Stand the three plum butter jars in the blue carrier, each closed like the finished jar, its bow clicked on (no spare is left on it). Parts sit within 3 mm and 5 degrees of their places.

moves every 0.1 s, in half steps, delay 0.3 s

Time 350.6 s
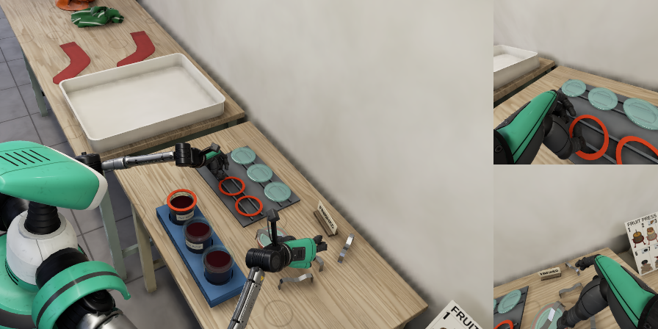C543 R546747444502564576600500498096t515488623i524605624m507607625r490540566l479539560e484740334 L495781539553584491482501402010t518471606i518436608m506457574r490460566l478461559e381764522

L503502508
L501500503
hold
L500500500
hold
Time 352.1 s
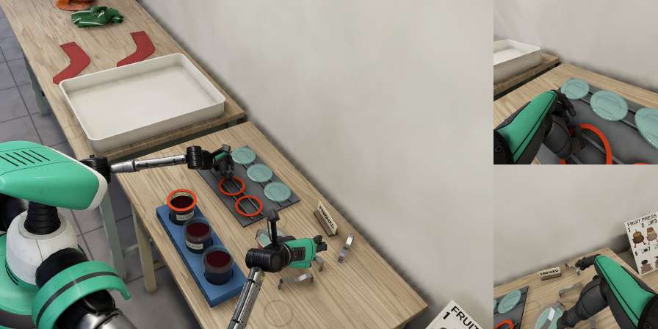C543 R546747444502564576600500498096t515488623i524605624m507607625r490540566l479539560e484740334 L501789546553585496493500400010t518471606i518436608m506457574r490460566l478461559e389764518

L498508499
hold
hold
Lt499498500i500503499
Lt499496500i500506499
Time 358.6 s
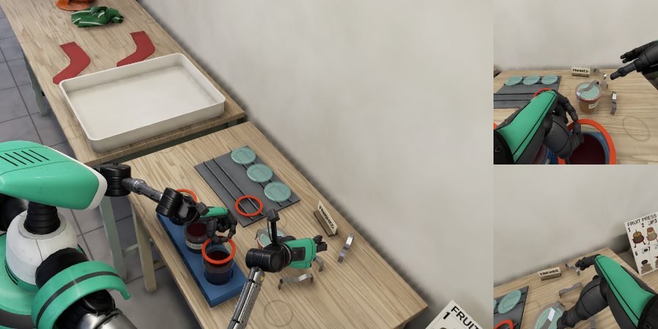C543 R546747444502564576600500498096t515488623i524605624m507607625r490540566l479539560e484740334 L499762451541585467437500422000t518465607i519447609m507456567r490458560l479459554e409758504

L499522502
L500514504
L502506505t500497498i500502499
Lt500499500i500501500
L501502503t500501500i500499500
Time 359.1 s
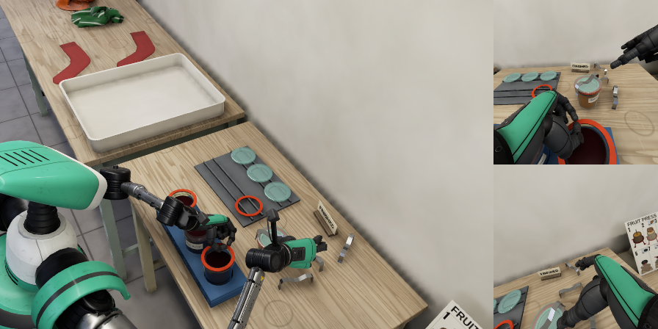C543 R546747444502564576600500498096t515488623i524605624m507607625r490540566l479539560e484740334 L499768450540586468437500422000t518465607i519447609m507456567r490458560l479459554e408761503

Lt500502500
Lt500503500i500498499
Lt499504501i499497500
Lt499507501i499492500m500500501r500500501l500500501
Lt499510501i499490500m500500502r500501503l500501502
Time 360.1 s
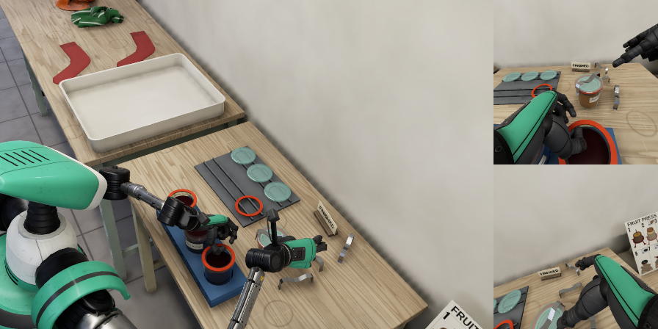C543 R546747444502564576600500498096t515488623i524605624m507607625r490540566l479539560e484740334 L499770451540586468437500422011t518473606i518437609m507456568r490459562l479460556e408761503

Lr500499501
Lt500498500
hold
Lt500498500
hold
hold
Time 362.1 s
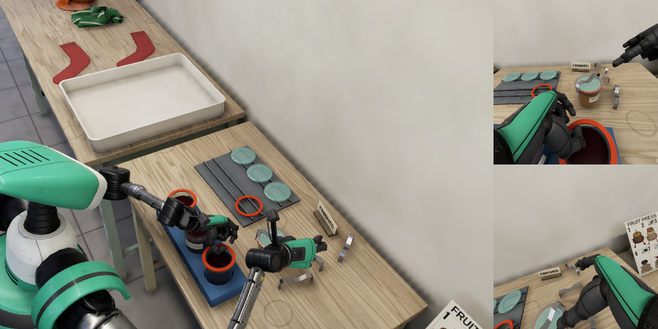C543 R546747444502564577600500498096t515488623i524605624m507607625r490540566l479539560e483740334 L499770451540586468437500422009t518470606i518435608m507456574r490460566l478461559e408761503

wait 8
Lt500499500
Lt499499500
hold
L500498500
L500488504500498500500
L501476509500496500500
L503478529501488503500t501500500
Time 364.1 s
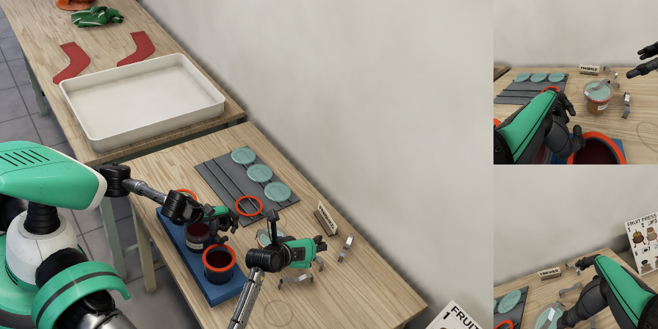C543 R546747444502564577600500498096t515488623i524605624m507607625r490540566l479539560e484740334 L501766459542587473447500415009t518470606i518435608m507456574r490460566l478461559e409758504

L512530587501462503500
L511528589501462503500e498496504
L511528589501462503500e502492501
L512528587501462503500e505492498
L512530585501462503500
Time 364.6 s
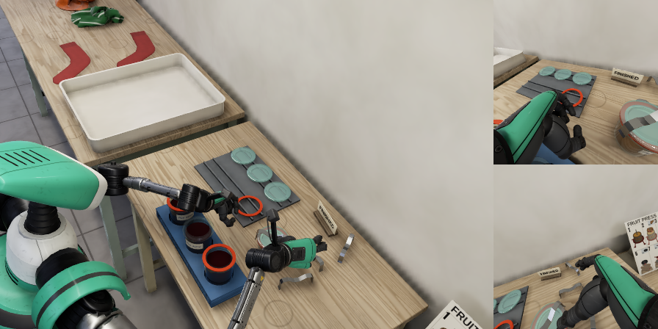C543 R546747444502564576600500498096t515488623i524605624m507607625r490540566l479539560e484740334 L504773482546588488478498402009t518470606i518435608m507456574r490459566l478461559e407759506

L514530588501462503500
L514528588501462503500
L512526585501462503500
L511522574502468501500
L510518560502474501500
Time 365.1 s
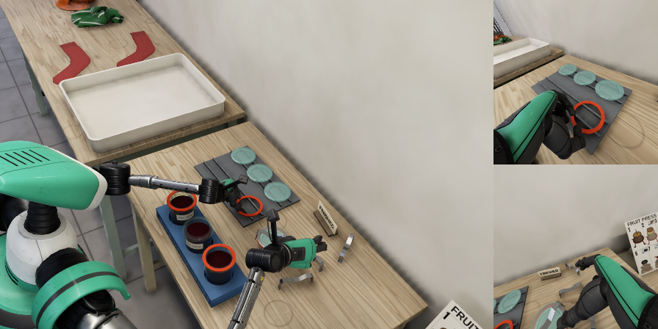C543 R546747444502564576600500498096t515488623i524605624m507607625r490540566l479539560e484740334 L507781506545589504512499401009t518470606i518435608m507456574r490459566l478461559e409757505

L506512539500482500500
L502506522500490500500
L501500509
hold
hold
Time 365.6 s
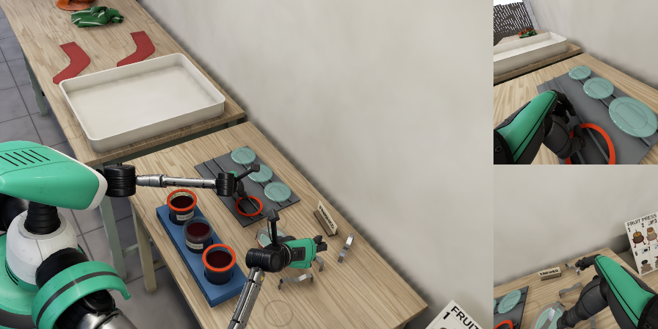C543 R546747444502564576600500498096t515488623i524605624m507607625r490540566l479539560e484740334 L510786522541590515535499406009t518470606i518435608m507456574r490459566l478461559e414754499

L500500500
hold
L500500500500498500500
hold
hold
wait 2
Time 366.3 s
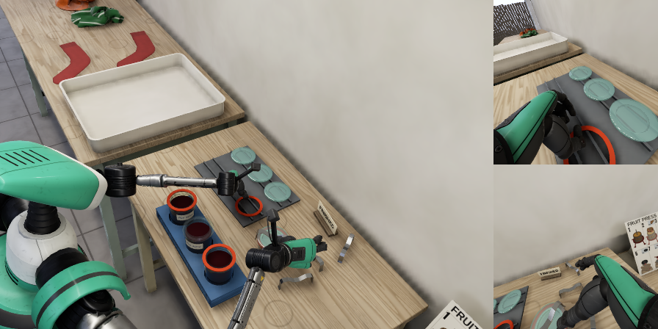C543 R546747444502564576600500498096t515488623i524605624m507607625r490540566l479539560e484740334 L510787523541590515536500407009t518470606i518435608m507456574r490459566l478461559e414753499

hold
L503508497e501494503
L506520496500502500500e503494499
L505528498e503496497
L506528496e503494497
L503524499e502496501
L500514500e501496503
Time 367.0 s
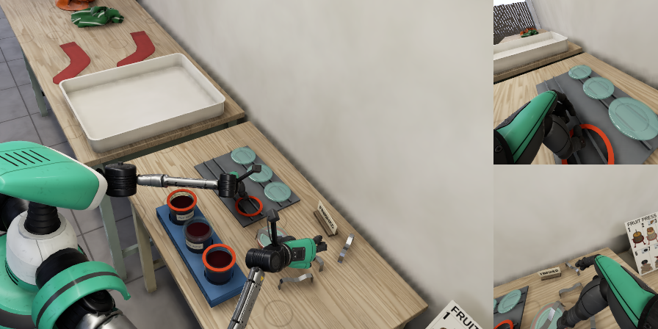C543 R546747444502564576600500498096t515488623i524605624m507607625r490540566l479539560e484740334 L510789522541590516536500407009t518470606i518435608m507456574r490459566l478461559e415752499

L499506502
L498502499
hold
Lt500498500i500502500
Lt500495500i501505500
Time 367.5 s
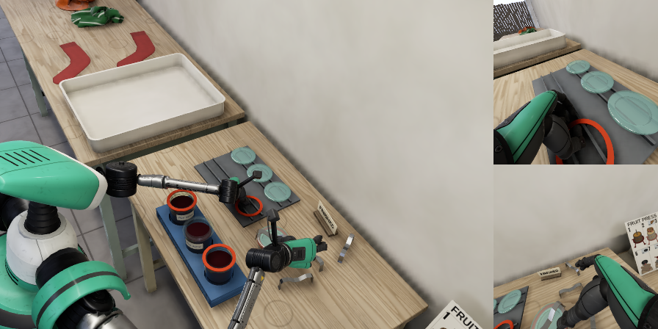C543 R546747444502564577600500498096t515488623i524605624m507607625r490540566l479539560e484740334 L511794522541590516536500407009t518470606i518435608m507456574r490459566l478461559e415751498

hold
Li501505500
Li500505500
Li500505500
Lt500499500i500505500
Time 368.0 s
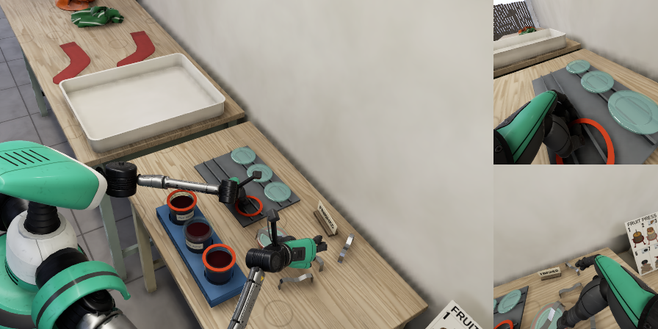C543 R546747444502564576600500498096t515488623i524605624m507607625r490540566l479539560e484740334 L511794522541590516536500407004t518466606i518439608m507456574r490459566l478461559e415752498

Lt500498500i501505500
Lt500497500i501505500
Lt500501500i500501500
Lt500498498i500502498
Lt500495497i500504497m500500497r500500497l501499498
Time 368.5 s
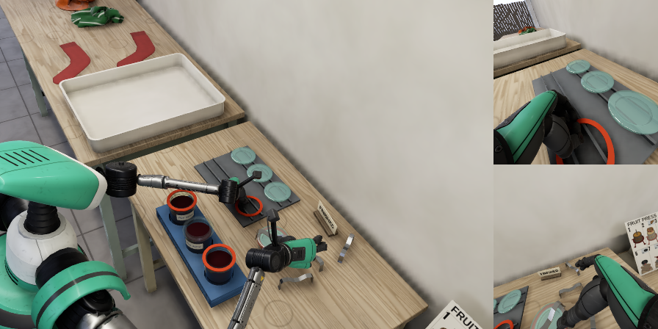C543 R546747444502564576600500498096t515488623i524605624m507607625r490540566l479539560e484740334 L511794522541590516536500407000t518464606i519446608m507456574r490459566l478461559e415752498

Li501504497
Lt500494497i501506497m500500497l501499497
Lm500500497r500500497
Lm500500497l500500498
Lt501494497m500500497r499500497l500500498
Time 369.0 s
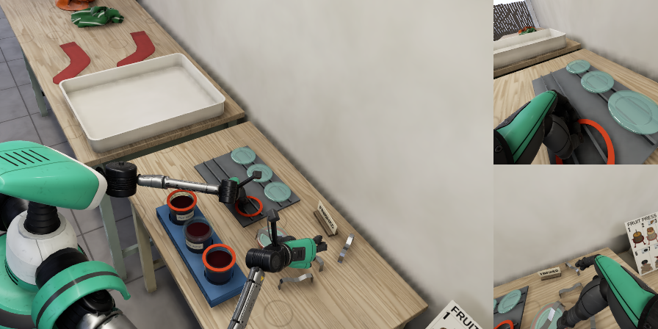C543 R546747444502564576600500498096t515488623i524605624m507607625r490540566l479539560e484740334 L511794522541590516536500407000t518465606i519446608m507456571r491459563l479460557e415752499

hold
L500496500m500500497r500500497l500500498
L500484500
L498466495500502500500m500500497r500499497l500499498
L489448485500512500500
L480434470502524501500m500499498l500499498
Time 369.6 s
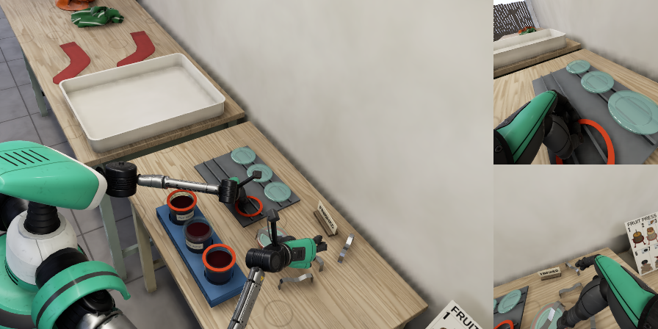C543 R546747444502564576600500498096t515488623i524605624m507607625r490540566l479539560e484740334 L511793522541590516536500407000t518465607i519447608m507456566r490460559l479460554e415752499

L472428463502532501500
L471426455500536500500r500499499l500499499e462486551
L470426453500538500500
L470428453499540502500
L468434452499540502500
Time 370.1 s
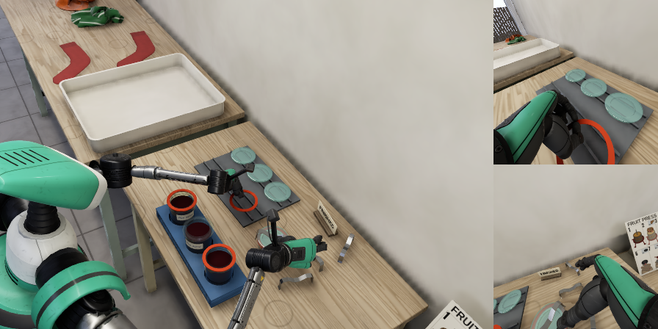C543 R546747444502564577600500498096t515488623i524605624m507607625r490540566l479539560e483740334 L508780516543590510522501402000t518465607i519447608m507455563r490459557l478459551e410750506

L469440450499538502500
L466452447499538502500
L465462442500538500500e472494525
L462478439500540500500e471500523
L459490436499540502500e473506519
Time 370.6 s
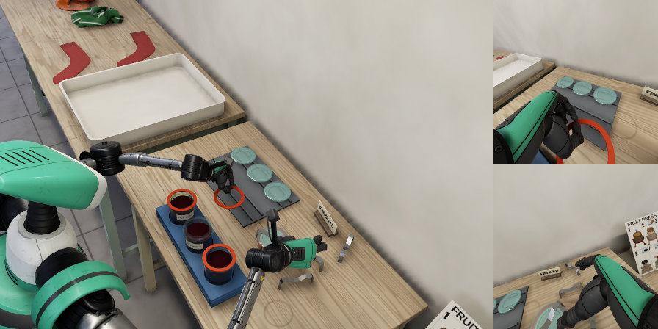C543 R546747444502564577600500498096t515488623i524605624m507607625r490540566l479539560e483740334 L499761502543590494484501401000t518465607i519447608m507455563r490458556l478458551e402747516

L458504433497538501500e472514515
L457516432497536501500
L464518440499532502500
L472516452499524502500
L482510469500516500500
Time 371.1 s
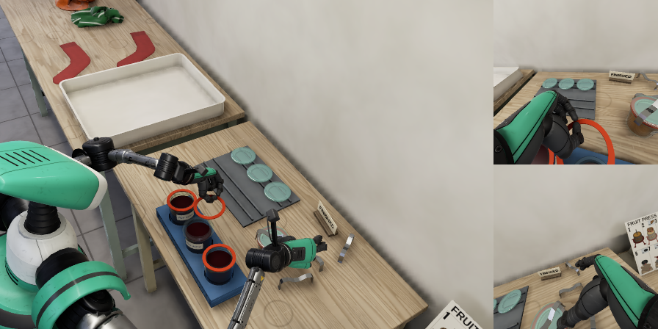C543 R546747444502564577600500498096t515488623i524605624m507607625r490540566l479539560e484740334 L488758485539590479451501413000t518465607i519447608m507455563r490458556l478458551e395747521

L489506485500510500500
L494502493
hold
hold
hold
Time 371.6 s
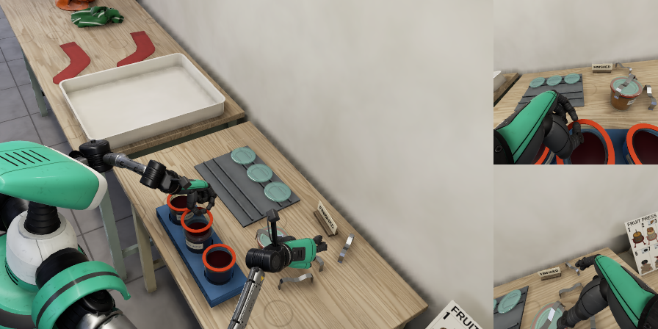C543 R546747444502564576600500498096t515488623i524605624m507607625r490540566l479539560e484740334 L483761476534590473438501422000t518465607i519447608m507455563r490458556l478458551e391751523

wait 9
L501510498499500497500
L503522499498500495500
L501530498498502495500
L501528498500502496500
L500526500
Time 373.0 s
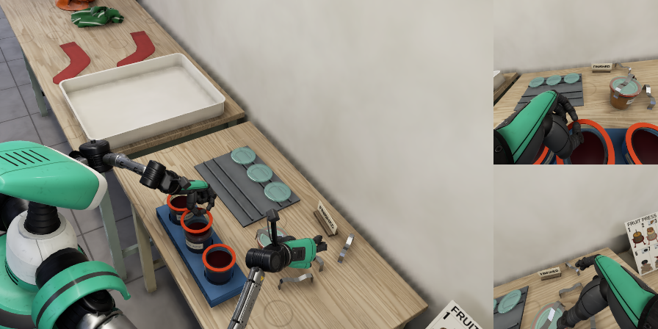C543 R546747444502564577600500498096t515488623i524605624m507607625r490540566l479539560e484740334 L483761476535590473437500422000t518465607i519447608m507455563r490458556l478458551e391752523

L500522500
L501514503
L502506505t501495498i501504498r500499500e497496503
Lt500498499i500502499
Lt500501500i500499500r500501500
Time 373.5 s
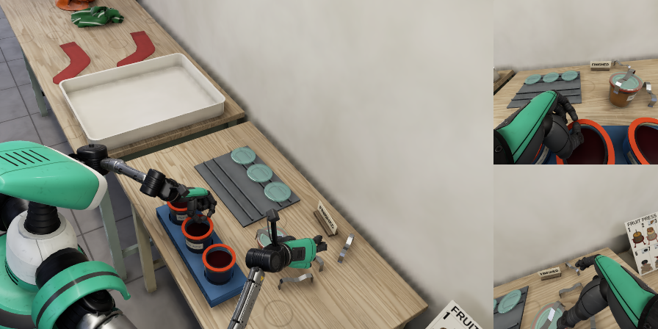C543 R546747444502564576600500498096t515488623i524605624m507607625r490540566l479539560e484740334 L483769476537588472437502423000t518465607i519447608m507455563r490458556l478458551e388756523

Lt500502500r500501500
L500500500t500503500i500497500
Lt500504500i500497500
L500500500t500507502i499493500m500500502r500500501l500501501
Lt499509502i499491500m500501505r500502503l500500503
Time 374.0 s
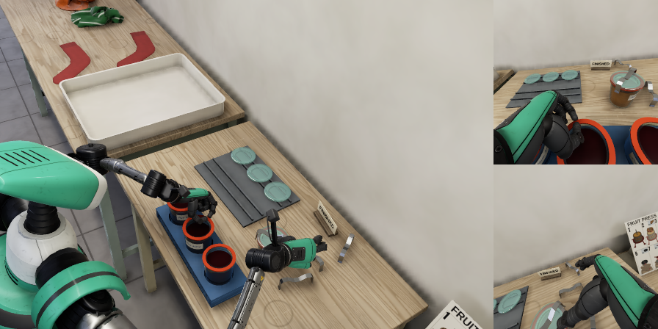C543 R546747444502564576600500498096t515488623i524605624m507607625r490540566l479539560e484740334 L484769476537588472437502423000t518465606i519446608m507455563r490458556l478458551e387756523

Lt499508502m500502507r500501506l500501504
Lt499505500m499501507r500501504l501503504
Lt500498499m499500506r500500503l501502505
Lt500495498r500500502l500500503
Lr500500502l500500503
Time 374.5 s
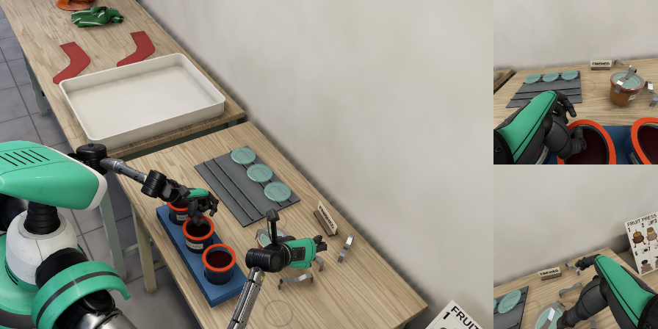C543 R546747444502564576600500498096t515488623i524605624m507607625r490540566l479539560e484740334 L484770476537588472437502423013t517474608i518436608m507456568r490460559l478459554e387756523

Lr500500502
Lt500499500r500500502
Lr500500502
Lr500500502
Lm500500501
hold
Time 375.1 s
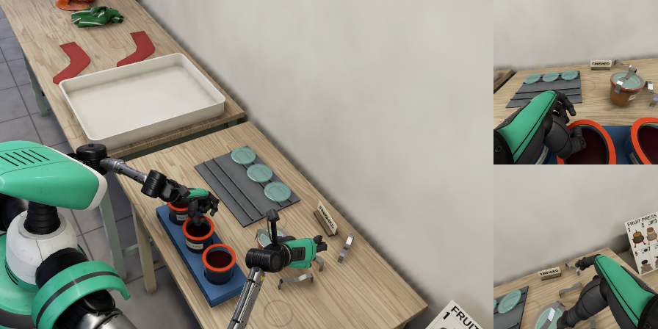C543 R546747444502564576600500498096t515488623i524605624m507607625r490540566l479539560e484740334 L484770476537588472437502423010t517471606i518435608m506457574r490460565l478461559e387756523

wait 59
L501484503500498500500t500504500i499496499
L504468510499496497500t499510501i498491499
L516456535498492495500t498514503i497486502
L527456561498486495500t497516510i498483511
L537470582497480492500t498515514i499485517e497484507
L543494591495478491500t502518514i500484514e493494506
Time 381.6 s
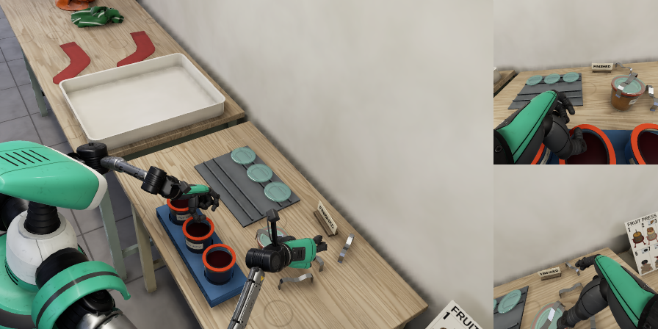C543 R546747444502564577600500498096t515488623i524605624m507607625r490540566l479539560e484740334 L485765478539588472438502421019t517477607i517429608m506457574r490460566l478461559e388755523

L545516596496478490500t503519508i500487507e490504502
L543528596496478490500t501516502i500485499e493510501
L543534596498476490500e497512497
L543538596497476492500t498505499e505514493
L544536594496478490500e508510490
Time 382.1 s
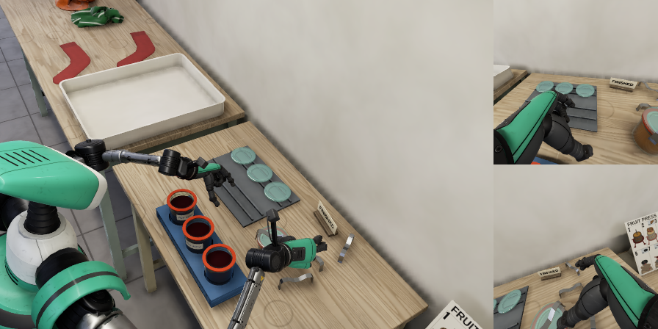C543 R546747444502564576600500498096t515488623i524605624m507607625r490540566l479539560e484740334 L496763500549584477453503412060t517505624i515402626m506457575r490460566l478461559e387752524

L544538594496478490500e513510490
L544534594498478490500e521506485
L544536594498478490500e529504482
L544534594498478490500e534500480
L543534591498478490500e540496476
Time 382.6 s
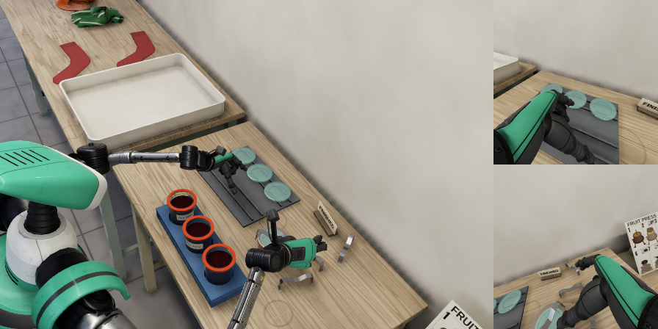C543 R546747444502564576600500498096t515488623i524605624m507607625r490540566l479539560e484740334 L507772525559579484472502404069t515512623i515399625m506457575r490460566l478461559e388755523

L537528578497480492500
L529520562499484493500
L517514537500490496500
L509506519
L505502509501498498500
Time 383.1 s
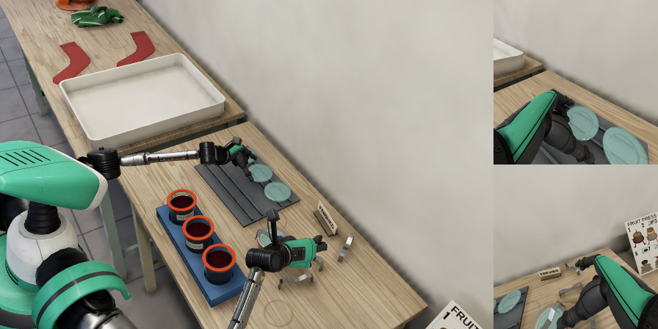C543 R546747444502564576600500498096t515488623i524605624m507607625r490540566l479539560e484740334 L518780548566574493490499401069t515512623i515399625m506457575r490460566l478461559e398754517

hold
hold
hold
hold
hold
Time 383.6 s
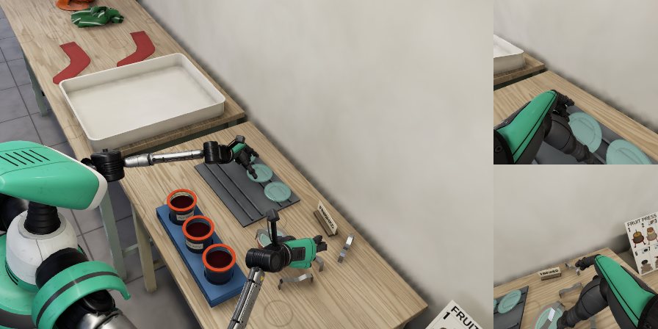C543 R546747444502564576600500498096t515488623i524605624m507607625r490540566l479539560e484740334 L520782552568573495493500400069t515512623i515399625m506457575r490460566l478461559e401753514

hold
L507510499
L514522497
L517532496501498498500
L512534496
L507528499
L502516501
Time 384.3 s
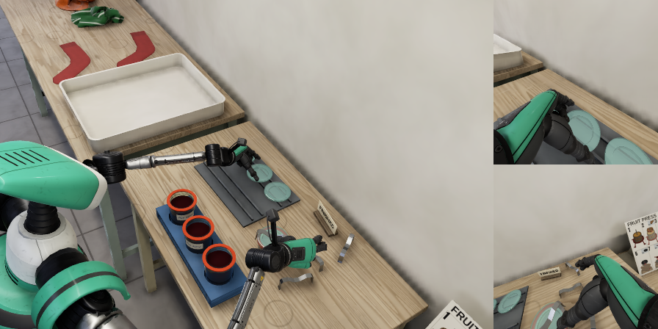C543 R546747444502564576600500498096t515488623i524605624m507607625r490540566l479539560e484740334 L522785552568573495493500400069t515512623i515399625m506457575r490460566l478461559e403753513

L499508502
hold
hold
Lt500498501i500502501
Lt500493501i500504500
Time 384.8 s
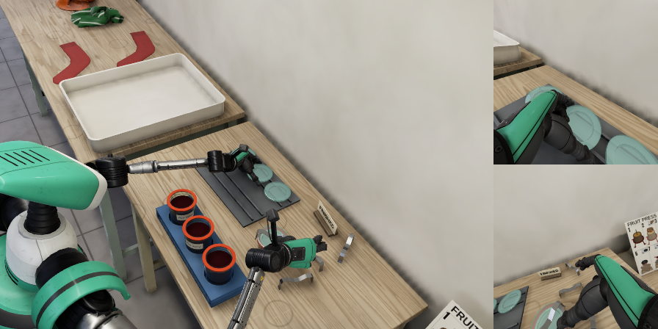C543 R546747444502564576600500498096t515488623i524605624m507607625r490540566l479539560e484740334 L524790552568573496494500400069t515512623i515399625m506457575r490460566l478461559e405755510

Lt500492501
Lt500495501i500502500
Lt499494502i500504501m500500499
Lt499489504i500511503m500500497r500500497l501500498
Lt499485504i501516503
Lm500500497l501499497
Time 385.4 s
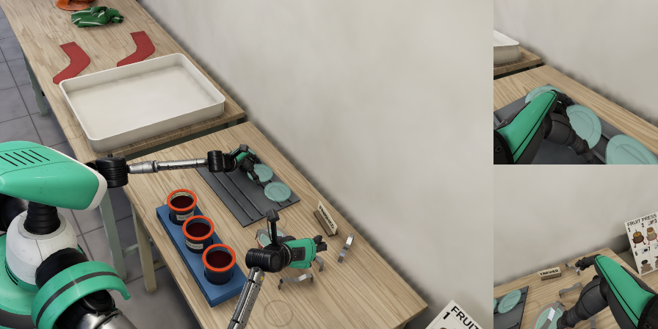C543 R546747444502564576600500498096t515488623i524605624m507607625r490540566l479539560e484740334 L524790552568573496494500400065t516508623i515401625m506457575r490460566l478461559e405755510

Lm500500497r500500497
Lm500500497l500500498
Lm500500497r500500497l500500498
hold
L499496497m501500497r500500497l500499498
L499482497
L498468490500504500500i500515502m500500497r499499497l500499498
